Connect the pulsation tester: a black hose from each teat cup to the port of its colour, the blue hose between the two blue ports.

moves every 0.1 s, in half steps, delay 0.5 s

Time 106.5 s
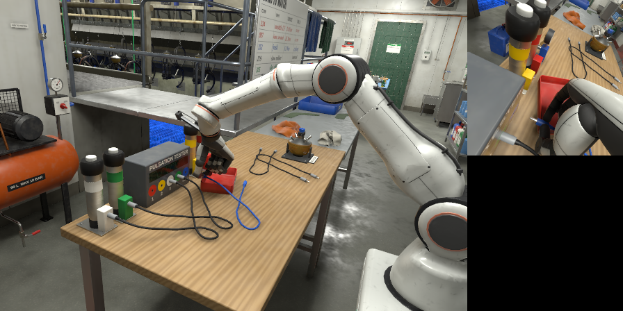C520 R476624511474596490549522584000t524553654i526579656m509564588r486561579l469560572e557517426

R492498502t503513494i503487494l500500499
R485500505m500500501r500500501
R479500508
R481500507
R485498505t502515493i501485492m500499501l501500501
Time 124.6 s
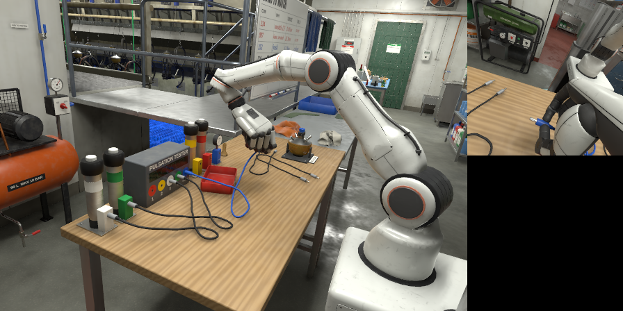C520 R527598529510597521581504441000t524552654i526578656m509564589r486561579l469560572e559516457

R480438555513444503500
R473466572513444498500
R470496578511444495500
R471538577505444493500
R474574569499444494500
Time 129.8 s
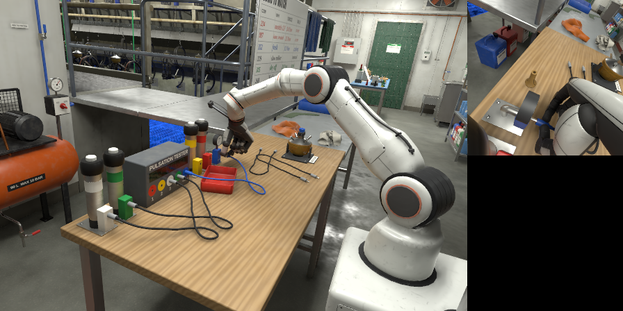C520 R497625573473596491550522584000t524553654i526579657m509564588r485562578l468560571e561526468

R503488496
R499490498t504524486i505477485m500500499r500500499
R497494499t504520489i504480488m500501497r500501497l500501498
R496498500t503516491i503484491
Rt503517491m500500499r500500499l501500499
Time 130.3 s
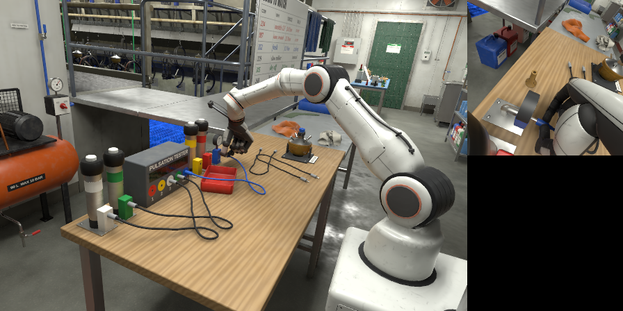C520 R497625572473596491549521584000t525553654i526579656m509564589r486562579l468560572e561525468

Rt504520489i504481488m500499501l501499501
R496496500t505523487i505478486m500499502r500499501l501499502
Rt505526485i506476484
Rt505528483i506474482r499500501
R497496499
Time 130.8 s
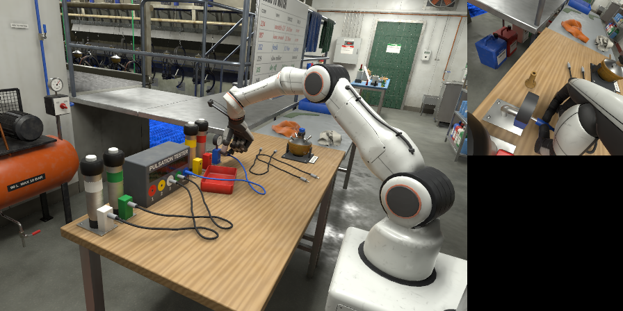C520 R497624573473596491550522584000t525552654i526579657m510565586r486562577l468561570e561525468

R504498496m500500501
R512498492
R518500491t505526485i506475484
R518500491t504522488i505479487m500500498r500501498l500501499
R513498494t503518491i504482490m500501497r500501497l500501498
Rt503514493i503486492
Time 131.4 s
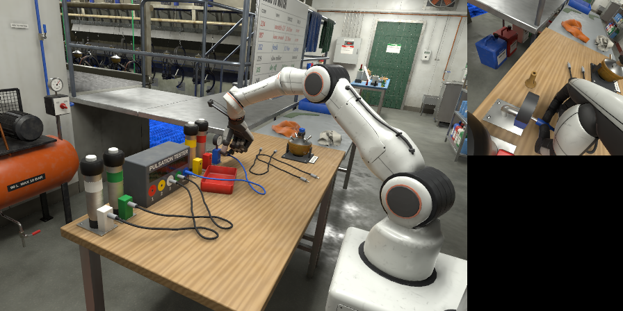C520 R497624572473596491550522584000t525553654i526579656m510564588r485561579l468560572e561525468

Rt502513494i502488494m499500500r500500499l501500500
R501498497i502488493r500500501l501499501
hold
Rm500500502r500500501l501499502
hold
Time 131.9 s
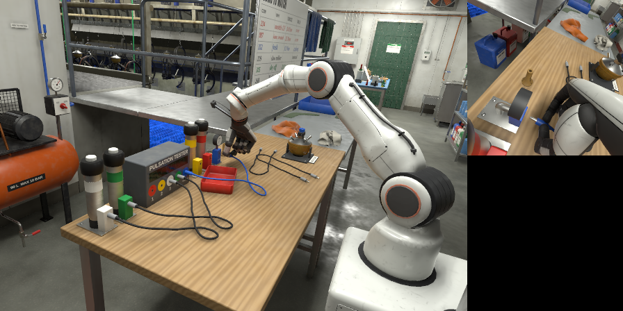C520 R500624571473596491549521584000t526552654i526579657m510565587r485562577l468561570e562522466

hold
R498500501500496500500
R496502502500494500500
R494504501500494500500
R492502502501496502500
R492500502
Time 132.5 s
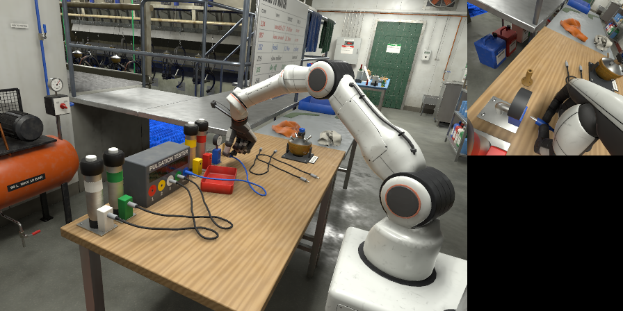C520 R500624571473596491550521584000t526552654i526579657m509565588r486562579l468559572e562522466

R493498504
R494496501500498500500
R496496500
hold
R499494498
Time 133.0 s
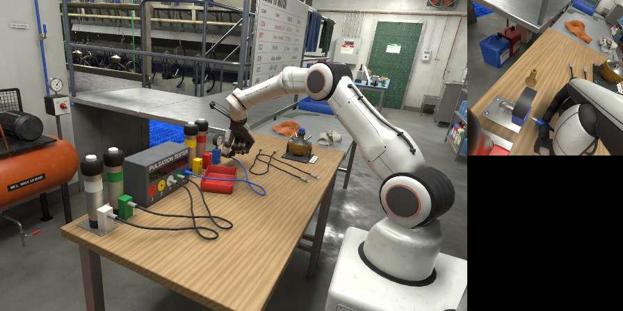C520 R499625572473596490546522586000t526552654i526579657m509565589r486562579l468559572e562523467

R498492496i503487493
R498492496t502514493i503485492
R499492498t502517491i504483490r500499500
R499492498t503520489i504480487
Rt503523487i505478485
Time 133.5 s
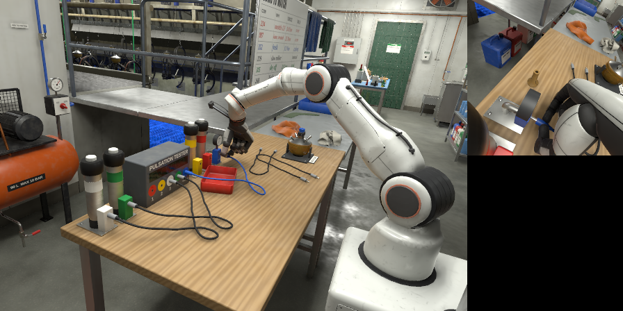C520 R497625572473596490545522586000t526552654i526579657m509565589r486562579l468559572e561525468

R500496500t503525486i505476484
R503500501r500501500
R503502501t502521489i504480488m500500498r499501498l501501499
R503502501t502517491i503483490m500501497l500501498
R502502499t502512494i502487493m500500498r500501498
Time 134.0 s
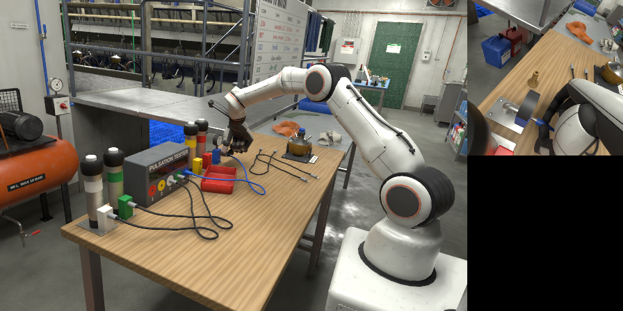C520 R497624572473596490545522586000t526552654i526579656m509565589r486561579l468559572e561524467

Rm500500501l501500500
Rt502516492i503484491r500500501l501499501
R499498498t502513494i503487493
Rm500499501
R499498498t502515493i503486492l501500501
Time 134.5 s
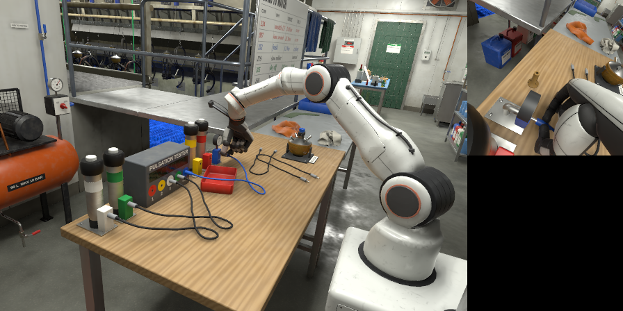C520 R497624573473596490545522587000t525552654i526579657m509565586r485562578l468560571e561525468

hold
Rt502514493
Rt501513494i501487493
R499496498t502513494
R496496500500504500500
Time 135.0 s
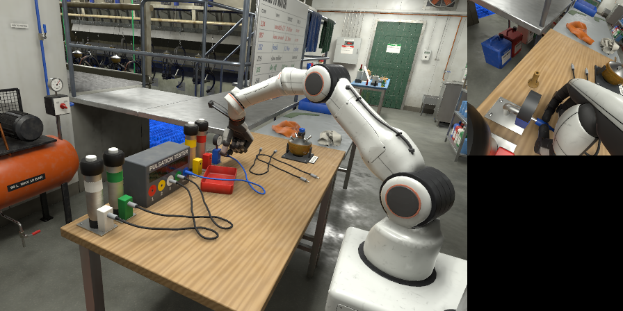C520 R497625573473596490545522586000t526552654i528579657m509564588r486562578l468559571e561525468

R492496502499510498500
R486496503t502516492i503484491
R484496504t504519490i504482489
R482496504t505522489i505479487
R483496502t505524487i505477485
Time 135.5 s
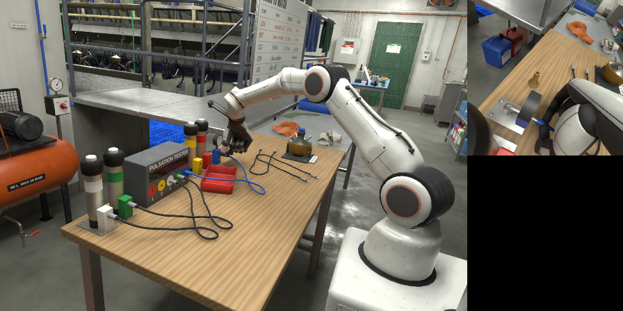C520 R496624573473596490546522586000t525552654i526579657m509564588r486562579l468560572e561525468

R479496504t506527485i506474483
R479496502t505528484i506473481
R477496503
R475496504
R476496501
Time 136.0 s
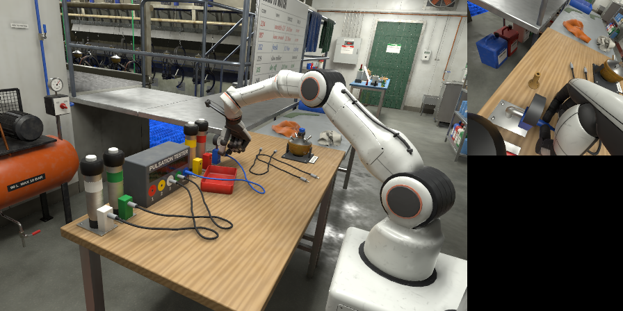C520 R494624574474596491550522584000t523553654i526579657m509564588r486562579l468560572e559529469

R481496498
hold
hold
hold
R493498499t504514493i503485492
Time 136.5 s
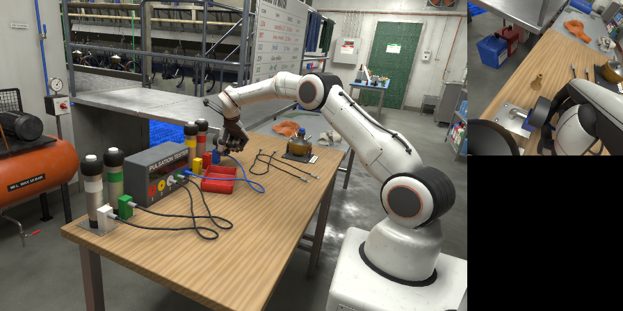C520 R493624575474596491550522584000t521553654i526579657m509564588r486562579l468560572e558531470

R501498497t501500500i500499500l500500501
R503498496t500499500i500501500l500500501
Rt500498500i500501500l501500500
Rt500498500i500501500l501500500
R500498496t500497500i500502500
R510486493t501492501i499508499m500498506r500498505l501497503
R521474488t503493501i499509499m500497510r500499506l501498504
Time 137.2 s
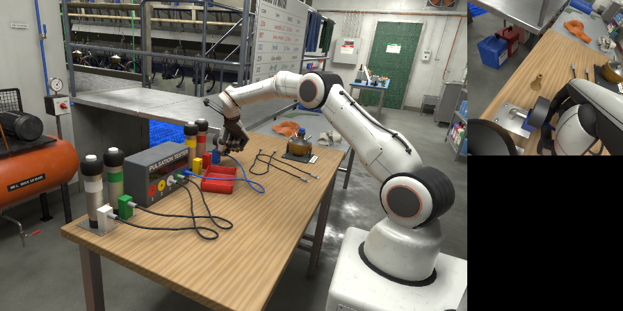C520 R493624575473596491550522584000t521553654i526580657m509564588r486562579l468560572e558530470

R534458483t503497500i499506499m500499512r500497510l501497508
R541454479t502500500i500501500m500500509r500499506l501499505
R538462481i500498500m500501506r500501504
R530476485r500500503l501500502
R516490492m500500503l501500502
